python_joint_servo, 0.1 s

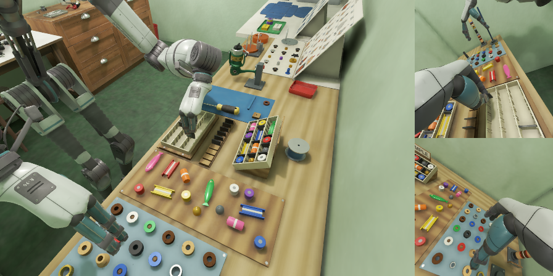R joints 26 34 3 129 30 -93 19, 583 -332 171, 0 0 -100, 100 0 0, 119, tips 21 -14 152, 30 130 154, 6 130 155. L joints 36 26 -22 112 64 -80 -39, 576 61 72, 0 -16 -99, -26 95 -15, 0, tips 21 -49 152, 25 -66 155, 9 -54 81. Torso joints 494. Base. Camera 876 -366 582, -33 60 -73, 89 45 -3
right.servo_j([0.455, 0.600, 0.046, 2.258, 0.529, -1.620, 0.339])
right.gripper.move(0.119)
right.move_thumb(0.021, -0.014, 0.152)
right.move_index(0.030, 0.130, 0.154)
right.move_middle(0.006, 0.130, 0.155)
left.servo_j([0.631, 0.457, -0.379, 1.956, 1.119, -1.395, -0.684])
left.gripper.move(0.000)
left.move_thumb(0.021, -0.049, 0.152)
left.move_index(0.025, -0.066, 0.155)
left.move_middle(0.009, -0.054, 0.081)
torso.move(0.494)
base.move(0.000, 0.000, 0.000)

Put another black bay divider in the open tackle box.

right.servo_j([0.454, 0.600, 0.044, 2.257, 0.527, -1.620, 0.339])
left.servo_j([0.535, 0.482, -0.374, 2.076, 1.090, -1.384, -0.640])
left.move_thumb(0.024, -0.065, 0.147)
left.move_index(0.028, -0.049, 0.148)
left.move_middle(0.009, -0.055, 0.079)
